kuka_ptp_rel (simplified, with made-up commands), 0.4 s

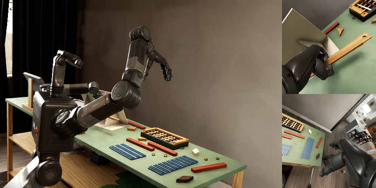R joints 136 44 -69 79 -91 115 -144, 422 -272 1362, 0 0 -100, 100 0 0, 96, tips 15 -12 123, 21 106 124, 4 106 125, -13 107 122, -28 104 102. L joints 72 88 -62 107 70 -73 42, 435 489 967, -10 -3 -99, -93 -35 10, 10, tips 18 -29 106, 18 -64 108, 7 -45 63, -10 -43 56, -22 -42 51. Torso joints 263. Base. Camera -291 -1600 1572, 43 88 -19, 90 -42 7

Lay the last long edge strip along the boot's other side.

R: PTP_REL {A1 0.15, A2 -0.10, A3 0.02, A4 -0.19, A5 -0.02, A6 0.09, A7 -0.08}
L: PTP_REL {A1 5.35, A2 -15.93, A3 -3.13, A4 -4.72, A5 -7.10, A6 -7.32, A7 7.90}
L: GRIP(0.0)
SET_torso({t1 -0.9})
